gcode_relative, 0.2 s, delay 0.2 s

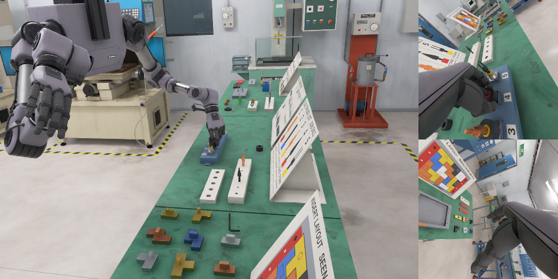R 483 -506 443, 2 -57 -82, 95 -23 19, 96, tips 15 -12 123, 26 105 124, 5 106 125, -16 106 122, -40 102 103. L 342 354 63, 0 1 -100, -69 72 0, 28, tips 15 -27 125, 23 -70 126, 5 -70 126, -11 -40 63, -27 -38 57. Base. Camera 1120 -871 666, -51 78 -38, 85 53 -6

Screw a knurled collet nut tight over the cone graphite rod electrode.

T2 G91 G1 X0.2 Y-0.4 Z0.8 A0.0 B0.1 C22.4 S34.8
T2 M100 (thumb) -0.1 3.4 0.1
T2 M100 (index) 0.1 -3.2 0.1
T2 M100 (middle) 0.0 -3.4 0.0
